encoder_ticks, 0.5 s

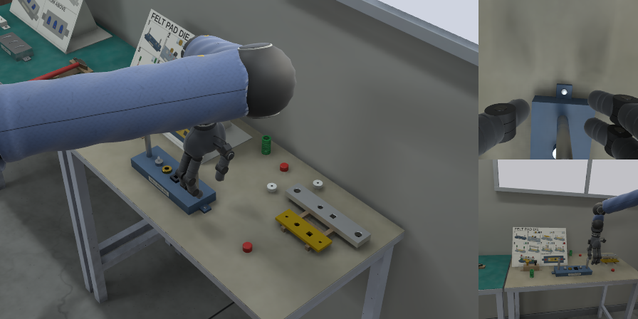R joints 95 53 -117 100 -66 -2 -20, 733 -410 94, 0 -1 -100, -91 41 -1, 56, tips 0 -40 177, 15 39 178, -15 38 178. Torso joints 813. Base. Camera -422 -1036 1221, 71 33 -63, 42 -91 0
3124,2648,712,3187,1293,2021,1825,56,0,-40,177,15,39,178,-15,38,178,813,0,0,2048

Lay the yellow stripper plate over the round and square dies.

3155,2752,678,3166,1298,2029,1697,56,0,-40,177,15,39,178,-15,38,178,809,0,0,2048
